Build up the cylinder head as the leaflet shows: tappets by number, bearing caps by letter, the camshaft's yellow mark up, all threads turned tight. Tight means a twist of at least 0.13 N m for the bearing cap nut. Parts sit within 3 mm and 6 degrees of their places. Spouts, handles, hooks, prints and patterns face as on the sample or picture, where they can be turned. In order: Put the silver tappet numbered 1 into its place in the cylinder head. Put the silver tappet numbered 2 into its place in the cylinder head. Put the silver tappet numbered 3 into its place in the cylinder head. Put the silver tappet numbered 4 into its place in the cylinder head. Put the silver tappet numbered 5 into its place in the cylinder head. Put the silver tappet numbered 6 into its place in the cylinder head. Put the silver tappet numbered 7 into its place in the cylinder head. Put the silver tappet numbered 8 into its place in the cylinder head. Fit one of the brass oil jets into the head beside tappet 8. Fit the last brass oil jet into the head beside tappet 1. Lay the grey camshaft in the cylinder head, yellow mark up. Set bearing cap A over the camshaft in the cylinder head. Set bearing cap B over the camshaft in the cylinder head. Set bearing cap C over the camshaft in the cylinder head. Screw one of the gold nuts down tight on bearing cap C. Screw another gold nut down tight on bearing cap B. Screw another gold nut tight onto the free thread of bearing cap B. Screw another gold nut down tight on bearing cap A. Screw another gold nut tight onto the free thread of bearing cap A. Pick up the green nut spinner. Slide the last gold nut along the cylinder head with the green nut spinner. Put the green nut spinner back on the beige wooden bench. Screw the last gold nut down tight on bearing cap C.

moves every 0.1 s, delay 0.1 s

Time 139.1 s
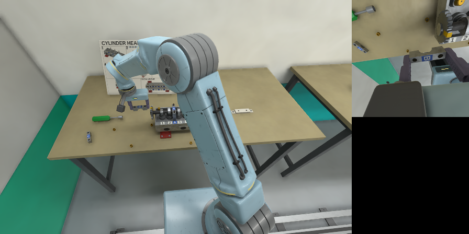C550 R451626368499600499599501517062e506539318

R529500501500481500500
R529500501500482500500
R528500501500482500500
R528500501500482500500
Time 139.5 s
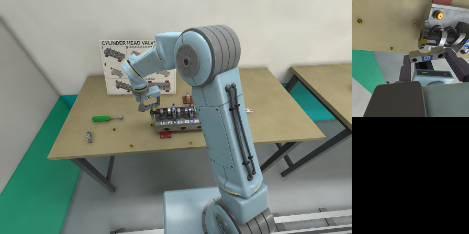C550 R464626368500600499590501544062e515535318

R528500501500481500500
R529499501500482499500
R529500502500482499500
R528500502500482500500
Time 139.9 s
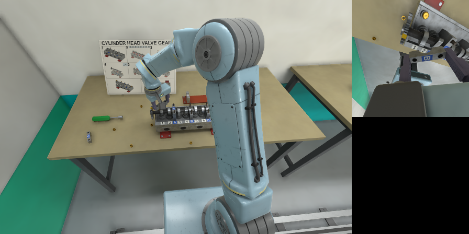C550 R477626369500600499574500567062e523532317

R529500501499482500500
R529500501500481500500
R528500501500481500500
R528499501500482500500
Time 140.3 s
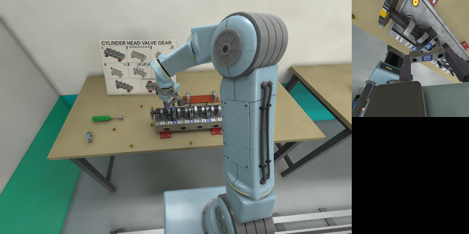C550 R489626370500600499552500586062e531530316

R528500501500482500500
R529500502500482500500
R529500502500481500500
R529500501500481500500
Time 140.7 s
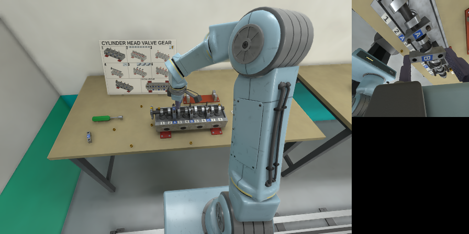C550 R502626371500600499526501597062e539529315

R528500500500482500500
R527500501500483500500
R519505501500488500500
R512510501500492500500
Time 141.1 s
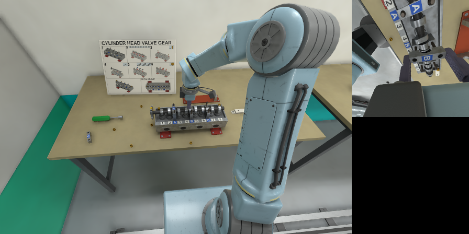C550 R514626371500600500498500600062e546528313

R505508501
hold
hold
hold
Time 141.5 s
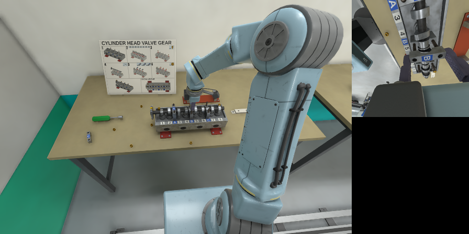C550 R518629372500600500491500600062e547528314

hold
R500501500
R500504500
R500505501
R500505501
R500505501
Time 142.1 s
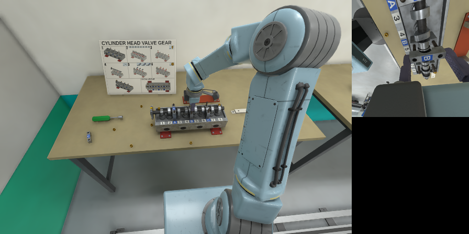C550 R518631372500600500491500600062e547529315

R500506500
R500506500
R500506500
R500505500
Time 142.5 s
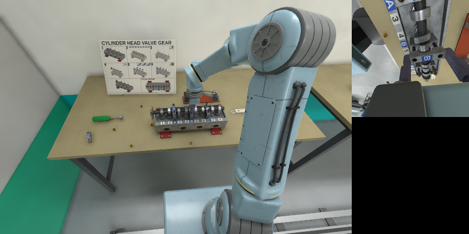C550 R518633372500600500491500600062e547530317

R500505500e503503504
R500505500
R500506500
R500506500
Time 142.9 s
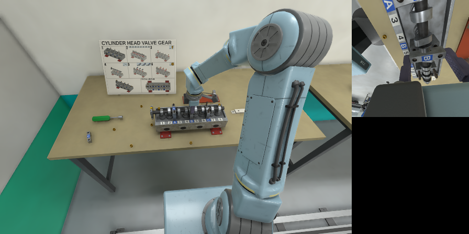C550 R518635372500600500491500600062e548531318

R501505500
R501505500
R501506500
hold
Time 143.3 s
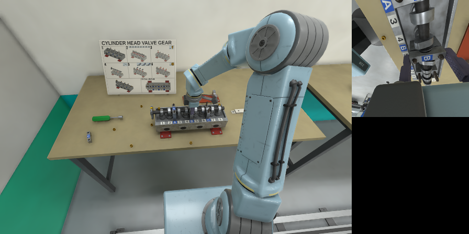C550 R518638372500600500491500600062e548532320

hold
R500500500500500500500
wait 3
R500500500500500500510
R500500500500500500506
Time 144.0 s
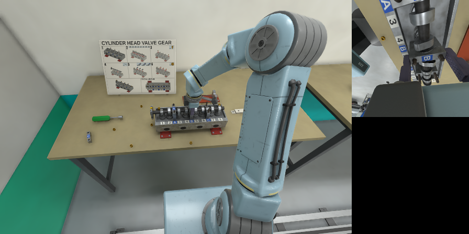C550 R518638372500600500490500600062e548532320

hold
hold
hold
R500495500
R501486498
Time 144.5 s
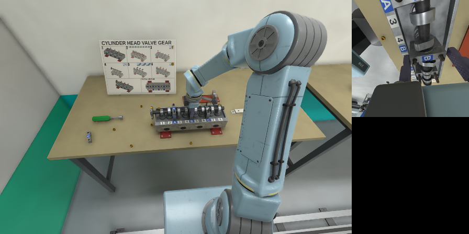C550 R518638372500600500490500600068e548532320

R499472498500500499500
R496459499500500499503
R481463496500499500500
R463477492499497500500
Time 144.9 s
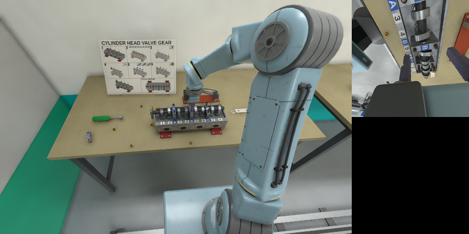C550 R517627371501600500490500600069e548528313

R450494491499496500500
R447506491500496500500
R448512491500496500500
R447513491500496500500
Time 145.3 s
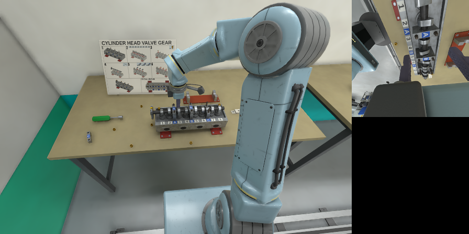C550 R498622367501600499485501599071e540528313

R447513490500496500500
R447513490500496500500
R447513490500496501500
R447512491500496501500
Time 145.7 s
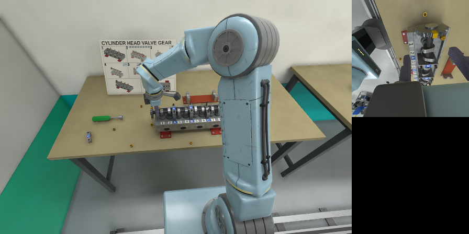C550 R474628363501600499479501598071e528533320

R447512490500496500500
R446513490501496500500
R447512490501496500500
R447512490500496500500
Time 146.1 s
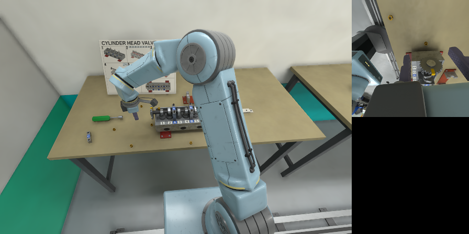C550 R451633358501600500473501596071e513541325

R448513491500496501500
R447513490500496501500
R447512490500495500500
R447512490500495500500
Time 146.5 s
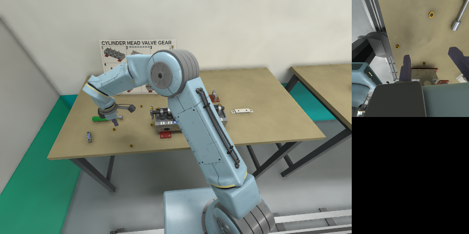C550 R427639353501600500467501594071e495552326

R447513490500496500500
R448513490500496501500
R451517491500496501500
R457523492501497500500
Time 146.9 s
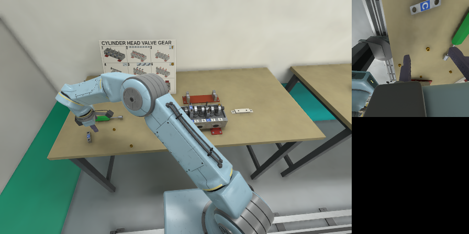C550 R404644349501600499461501592071e477568324

R470528495501498500500
R487529498
R498519501
R500508500
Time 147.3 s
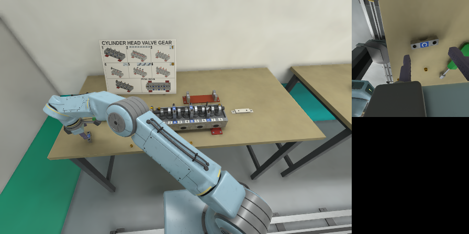C550 R391656346501600500458501591071e465583320

hold
hold
hold
R500508499
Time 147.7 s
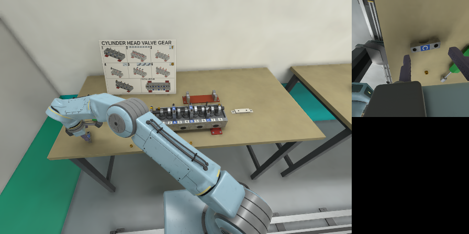C550 R391658346501600500458500591071e465584321

R500516498500499500500
R500518499
R500515500
R500510501
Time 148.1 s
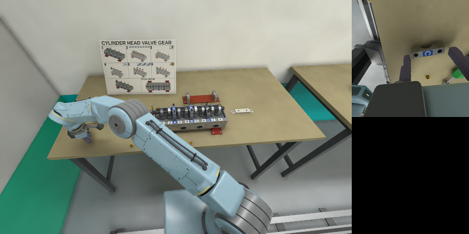C550 R391663346501600500457500590071e465587321

R499504502500500500484
R499500502
hold
hold
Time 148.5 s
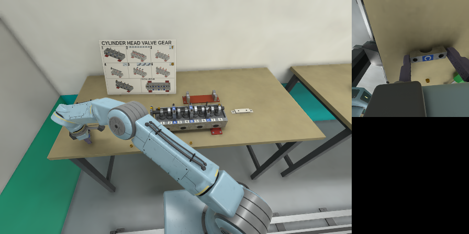C550 R391666346501600500457500590063e464589321

hold
hold
R500489500500500500490
R500475500
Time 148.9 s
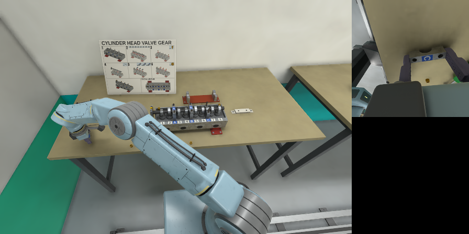C550 R391666346501600500457500590062e464589321

R500461500
R500452500e506481497
R501448500e506480496
R504448501
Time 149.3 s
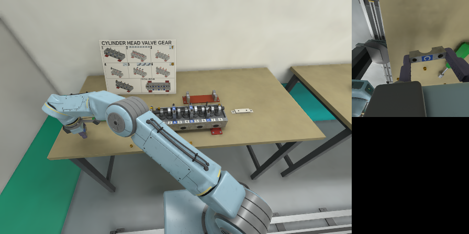C550 R391650346501600500457500590062e466581320

R514453502500501500500
R527460505500502500500
R540475508499503500500
R546489508499503500500
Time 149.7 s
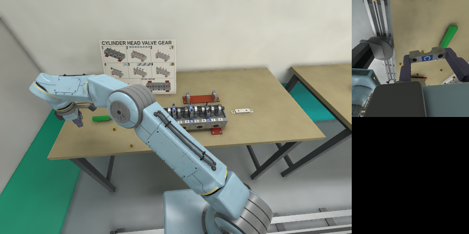C550 R397629348501600500459500591062e473568319

R549497508500503500500
R552499508500503500500
R553500509500504499500
R553500509500504499500
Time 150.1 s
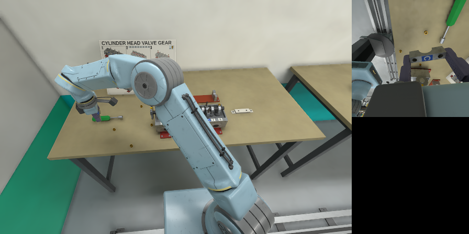C550 R419626351500600500463500593062e491552323

R551499509500503500500
R552499509500503500500
R553500509500504500500
R552500509500504500500
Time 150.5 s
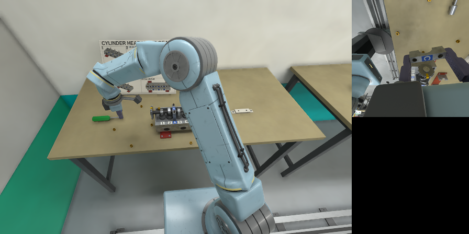C550 R442626356500600500468500595062e508541322

R552500509500504500500
R552499509499503499500
R552499509499503499500
R552500509500504500500
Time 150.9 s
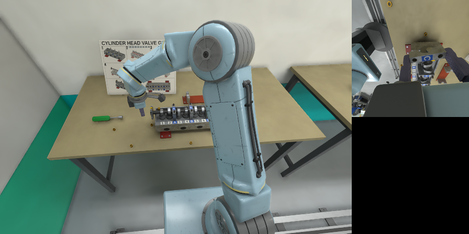C550 R465626360501600500473501596062e522534319

R552500508500504500500
R552500508500503500500
R551500509500503500500e527493493
R551500509500503500500
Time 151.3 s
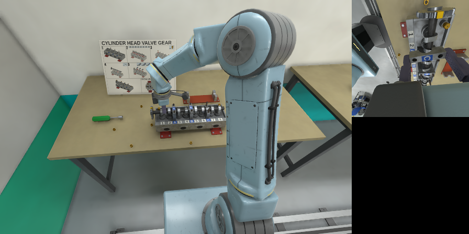C550 R488626364500600499479501598062e534529315

R552499509500504499500
R552499508500504499500
R551500509500503500500
R552500509500503500500
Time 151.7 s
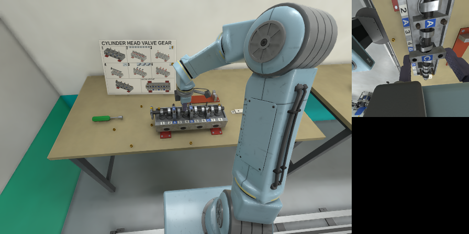C550 R511626368501600500484501599062e545527312

R551500509500504500500
R547501508500504500500
R535505506
R522509503
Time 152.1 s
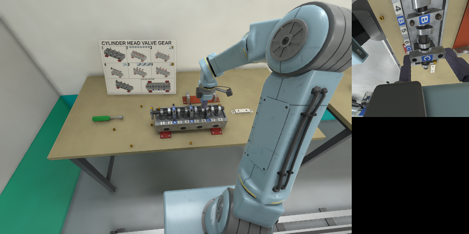C550 R533627372500600499490501599062e553527310

R509508502
R503503501
R500500500500501500500
hold
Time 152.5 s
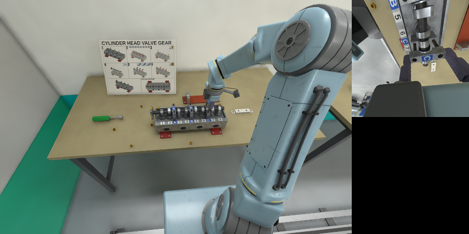C550 R539629373501600499490501599062e556528312

hold
hold
R500502501
R500505501500499500500
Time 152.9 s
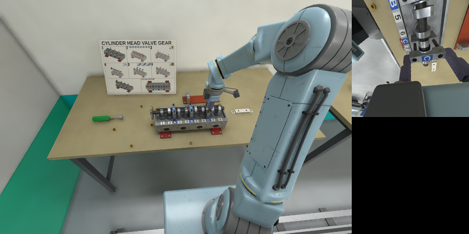C550 R539629373500600499491501600062e556528312

R500506502
R500505501
R500505501
R500506500
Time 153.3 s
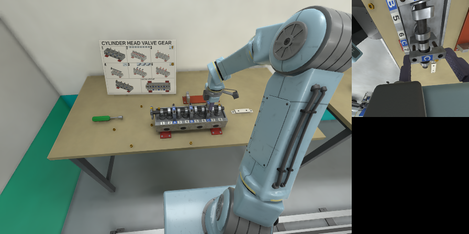C550 R539632374500600499490501599062e556529313

R500506500
R500505500
R500505500
R500506500
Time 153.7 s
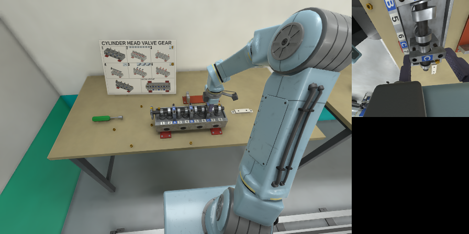C550 R539634374500600499490501600062e556530315

R500506500
R500505500
R500505500
R500506500
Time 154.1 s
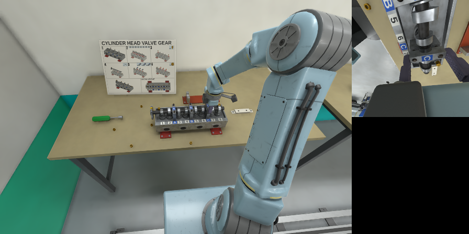C550 R539637374500600499490501600062e557531316

R500506500
R500504500
hold
hold
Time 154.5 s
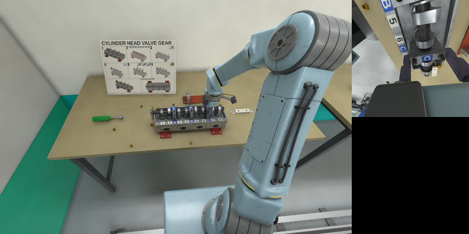C550 R539639374500600500490500599062e557531318

R500500500500500500500
hold
hold
hold
R500500500500500500510
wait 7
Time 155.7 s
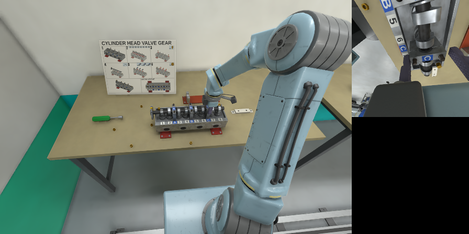C550 R539639374501600500490500599072e557531317

R500499500
R500493499
R500485498
R504474499500502499500
R508466500500505497460
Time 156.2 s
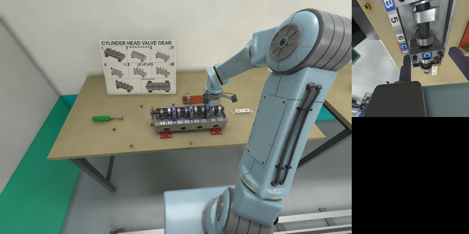C550 R539635374501600500490500599072e556530315

R515475501500510495460
R521492501499514493460
R524505502499516491464
R524509501499517491500
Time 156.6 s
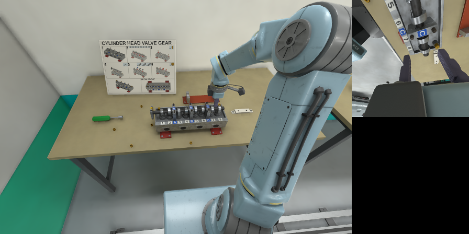C550 R545626374508600499504501600045e554527310

R524511501498517492500
R524512501498516492500
R524512500497516491500
R523512500497516492500
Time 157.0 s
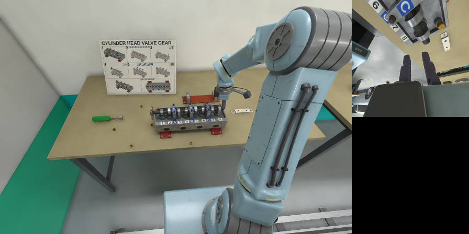C550 R556630375519598493530501595023e554529315

R524512501496516492500
R524512500496516492500
R523512500496516493500
R523512499495516493500
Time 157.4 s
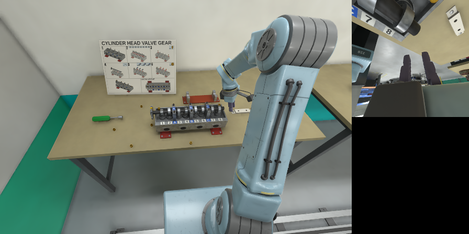C550 R567636375528594482553501585023e554534322

R523512500494516493500
R522512500494516494500
R522512500494516494500
R522512500493516494500
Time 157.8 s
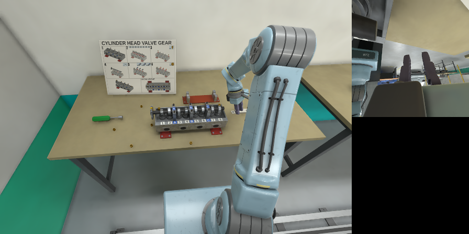C550 R577641375531589467572501569023e556541331

R522512500493516495500
R522511499493516496500
R521512500493516496500
R521512500492517496500
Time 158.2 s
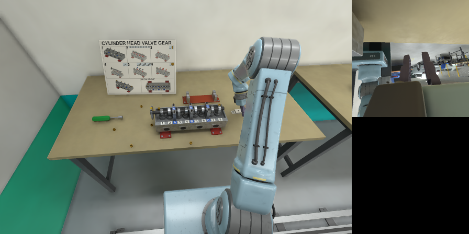C550 R587646375527582450587501549023e559551340

R521512500492517497500
R521512500492516498500
R521511500492516498500
R521511500492516499500
